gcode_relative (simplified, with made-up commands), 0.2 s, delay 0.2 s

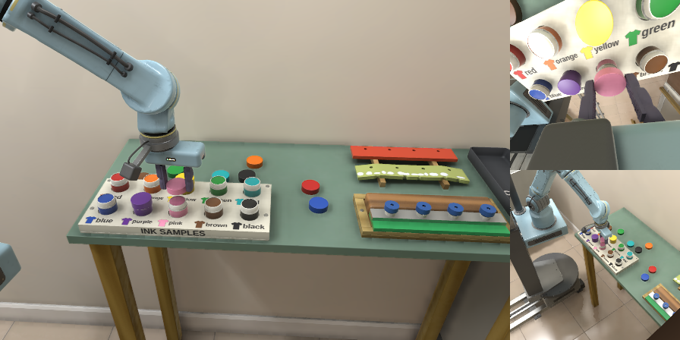R 286 -432 85, 1 0 -100, 10 -100 0, 39. Base. Camera -274 -748 535, 80 20 -56, 24 -97 0

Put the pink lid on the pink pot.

G91 G1 X-0.7 Y-0.6 Z-3.2 A0.0 B0.0 C0.0 S34.9
